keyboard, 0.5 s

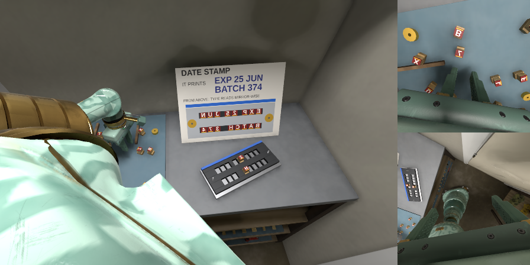R 453 137 26, 1 100 1, 69 0 -72, 110. L -266 593 427, 0 100 -1, -27 -1 -96, 27. Base. Head 46 51. Camera 670, 0 77 63, 100 0 0

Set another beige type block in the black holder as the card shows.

L> a130 f2 w10 e13
